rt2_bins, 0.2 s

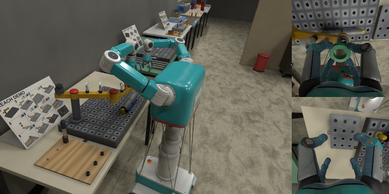R 395 -315 179, 0 1 -100, 54 84 1, 80, tips 0 -47 123, 47 0 123, 0 47 123, -47 0 123. L 360 36 256, 2 -1 -100, 75 -66 2, 45, tips 0 29 123, 30 0 123, 0 -30 123, -29 0 123. Base. Camera -277 1207 868, 34 -79 -50, -90 -43 7

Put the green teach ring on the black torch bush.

0 128 128 128 128 128 128 93 128 128 128 128 128 128 128 128 128 128 128 128 127 122 113 128 128 128 193 128 128 128 128 128 128 128 128 128 128 128 128 128 128 128
